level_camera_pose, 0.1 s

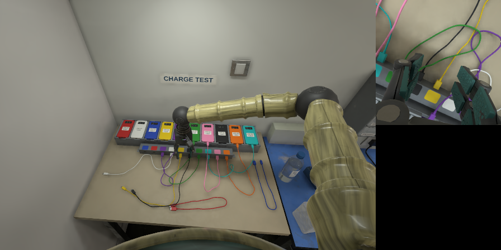R -19 758 562, 3 99 -12, -99 1 -13, 60. Base. Camera 1676, 0 70 71, 100 0 0
R495689391503599488401501487060 B500500500

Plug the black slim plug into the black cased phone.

R484691383504599488403501476060
